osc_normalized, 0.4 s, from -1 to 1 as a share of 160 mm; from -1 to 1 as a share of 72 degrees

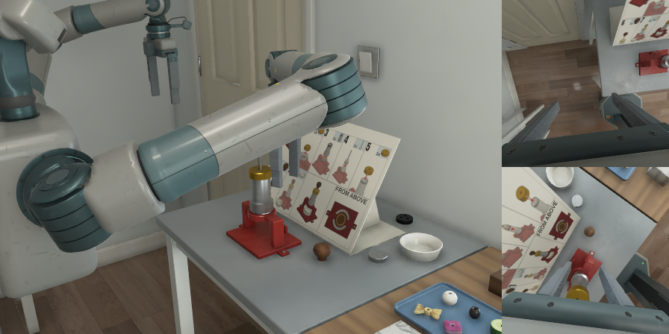R 597 -55 193, -1 0 -100, -92 -39 0, 68. L 517 425 321, 0 0 -100, 0 -100 0, 128. Base. Camera -90 -999 651, 50 80 -35, 84 -54 -4

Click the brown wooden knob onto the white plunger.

[0.129, -0.332, -0.401, 0.003, -0.006, 0.167, -0.07, 0.000, 0.000, 0.000, 0.000, 0.000, 0.000, -1.00, 0.000, 0.000, 0.000]
